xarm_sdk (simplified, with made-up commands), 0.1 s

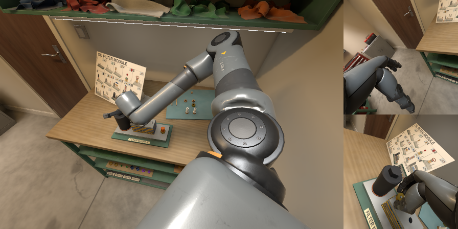R 538 -245 117, 0 0 -100, 86 -51 0, 25, tips 17 26 123, 25 65 125, 6 68 125, -13 41 58. L 541 272 254, 0 0 -100, -100 0 0, 96, tips 17 13 122, 29 -106 123, 6 -107 125, -18 -107 121. Base. Head -48 48. Camera 103 -59 624, 45 -50 -74, -74 -67 0
right.set_servo_cartesian([538.1, -244.6, 117.3, -180.0, 0.0, 59.7])
right.set_gripper_position(218)
right.move_thumb(16.9, 25.6, 123.2)
right.move_index(25.2, 65.2, 124.6)
right.move_middle(5.6, 68.4, 125.0)
right.move_ring(-13.4, 41.3, 57.8)
left.set_servo_cartesian([541.4, 272.1, 254.4, 179.9, -0.1, -90.0])
left.set_gripper_position(850)
left.move_thumb(16.9, 12.7, 121.9)
left.move_index(29.1, -106.0, 123.5)
left.move_middle(5.6, -106.9, 124.6)
left.move_ring(-18.0, -107.0, 121.0)
base.move(0.0, 0.0, 0.0)
head.move(-48.0, 48.0)

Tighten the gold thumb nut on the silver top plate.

right.set_servo_cartesian([537.9, -244.1, 117.4, -179.9, -0.2, 65.5])
right.set_gripper_position(224)
right.move_thumb(16.8, 26.2, 123.3)
right.move_index(25.1, 66.6, 124.6)
right.move_middle(5.6, 67.7, 125.0)
right.move_ring(-13.4, 40.2, 63.1)
left.set_servo_cartesian([541.6, 272.3, 254.2, 179.9, 0.0, -90.0])
